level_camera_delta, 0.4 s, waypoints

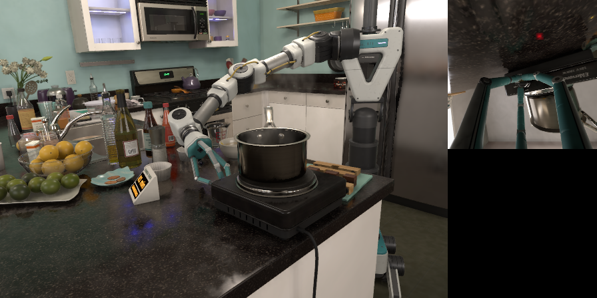R -18 328 800, 45 44 -78, 77 -63 8, 15, tips 0 -9 200, 8 -1 196, -23 8 199. Base. Camera 371, -2 28 96, 100 5 0

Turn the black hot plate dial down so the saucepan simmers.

R500500500500500500524t500483499i512511502m492508500 B500500500
